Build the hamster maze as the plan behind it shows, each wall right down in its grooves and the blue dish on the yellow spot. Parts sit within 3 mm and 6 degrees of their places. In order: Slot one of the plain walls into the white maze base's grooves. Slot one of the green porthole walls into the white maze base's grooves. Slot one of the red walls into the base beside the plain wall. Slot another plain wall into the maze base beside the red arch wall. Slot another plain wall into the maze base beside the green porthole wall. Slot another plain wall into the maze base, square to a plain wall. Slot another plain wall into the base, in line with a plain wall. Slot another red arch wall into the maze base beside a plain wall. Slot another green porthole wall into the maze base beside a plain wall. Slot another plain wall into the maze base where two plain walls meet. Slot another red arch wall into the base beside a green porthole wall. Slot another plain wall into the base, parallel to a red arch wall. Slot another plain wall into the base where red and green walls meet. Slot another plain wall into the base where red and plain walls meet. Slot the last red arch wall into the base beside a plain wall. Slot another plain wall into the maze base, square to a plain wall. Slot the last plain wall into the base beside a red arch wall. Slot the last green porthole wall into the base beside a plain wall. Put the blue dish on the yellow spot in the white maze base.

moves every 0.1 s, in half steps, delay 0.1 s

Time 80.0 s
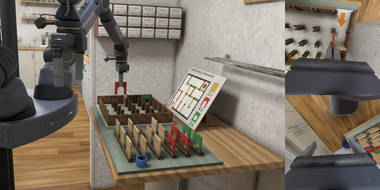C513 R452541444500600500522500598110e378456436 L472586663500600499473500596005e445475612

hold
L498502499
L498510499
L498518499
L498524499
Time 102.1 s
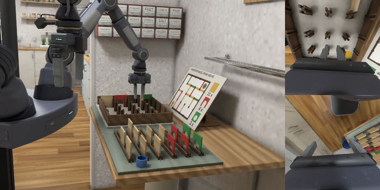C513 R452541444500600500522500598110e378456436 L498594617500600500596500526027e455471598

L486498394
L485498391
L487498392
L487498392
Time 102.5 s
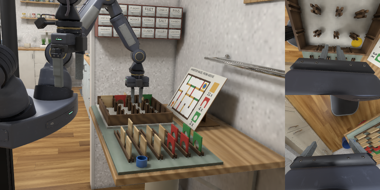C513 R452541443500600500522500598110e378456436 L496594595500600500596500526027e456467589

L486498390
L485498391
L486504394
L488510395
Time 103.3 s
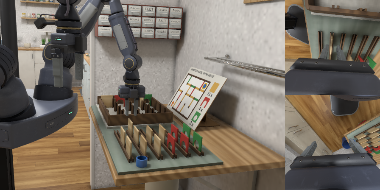C513 R452541443500600500522500598110e378456436 L491600555500600500596500526027e465470565

L498542499
L499526502
L499510502
hold
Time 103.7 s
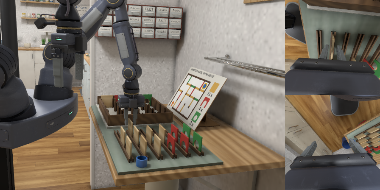C513 R452541443500600500522500598110e378456436 L491608554500600500596500526027e471474563

hold
L498498499500500500473
hold
hold
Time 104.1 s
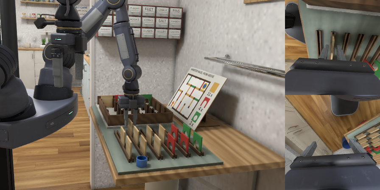C513 R452541443500600500522500598110e378456436 L491608554500600500596500526020e471474563

hold
hold
hold
hold
L499488502
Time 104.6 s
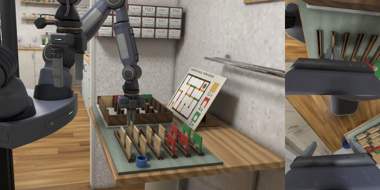C513 R452541443500600500522500598110e378456436 L491608554500600500596500526005e471474563

L499474502500498500500
L498448503500490500500
L498422508500478500500
L498412522500470500500
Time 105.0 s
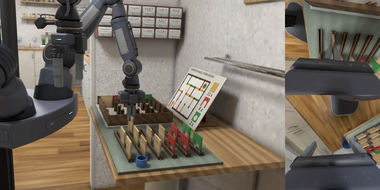C513 R452541443500600500522500598110e378456436 L491595555500600500593500537005e462467567

L501414542500464500500
L502432564500462500500
L503450578500460500500
L503470593500458500500
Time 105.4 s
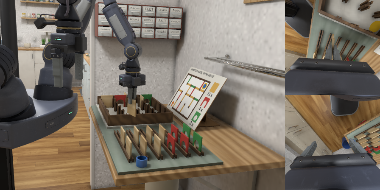C513 R452541443500600500522500598110e378456436 L492583567500600499582500558005e448460576

L503488597502460501500
L503498602502460501500
L502500599500460500500
L502498599500460500500
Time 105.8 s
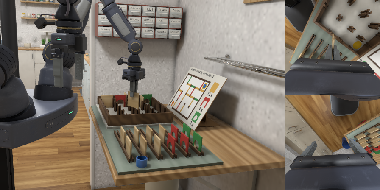C513 R452541443500600500522500598110e378456436 L493582587500600499561501579005e447460582

L504498600500460500500
L504500600503460499500
L502500599503460499500
L503498597500460500500
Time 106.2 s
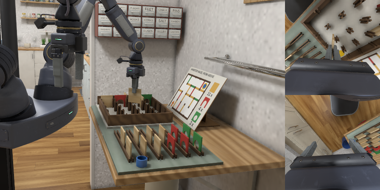C513 R452541443500600500522500598110e378456436 L494582608500600500535500594005e449463587

L502498599500460500500
L503500597500462500500
L504500600501462498500
L502500599501460498500
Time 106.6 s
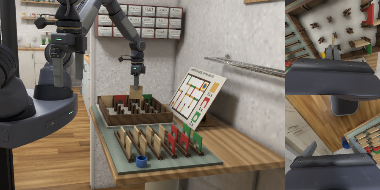C513 R452541443500600500522500598110e378456436 L495582629500600499507501600005e454468593

L501500596500460500500
L501502584500460500500
L501506566502462501500
L500510539503472499500
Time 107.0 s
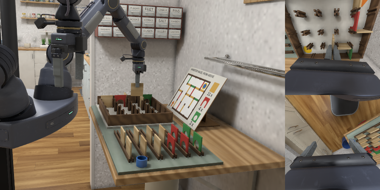C513 R452541444500600500522500598110e378456436 L496583648499600500476500597005e459475599

L500514516
L499510502
L497506498
L497502498
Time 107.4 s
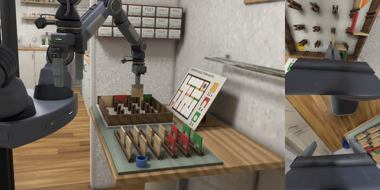C513 R452541444500600500522500598110e378456436 L496586649500600500473500596005e461477600

hold
hold
hold
L498504499
L498510499
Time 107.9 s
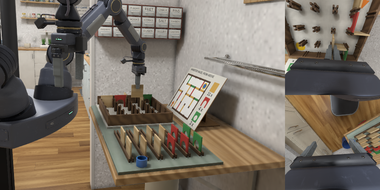C513 R452541444500600500522500598110e378456436 L496586649500600500473500596005e461477600

L498518499
L498524499
L498530499
L498536499
